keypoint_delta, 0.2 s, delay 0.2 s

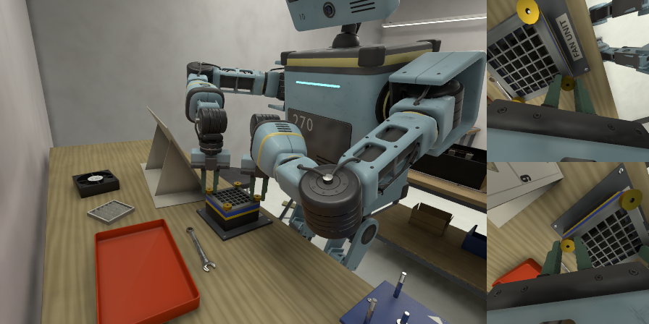R -77 340 679, 0 100 0, 99 0 15, 22. L 69 340 655, 0 100 0, 100 0 -5, 22. Base. Camera 432, 3 34 94, 100 -8 0

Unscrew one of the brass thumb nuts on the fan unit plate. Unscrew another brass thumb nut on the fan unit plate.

R500500500486501519514501481 L500500500510500478491500521 B500500500
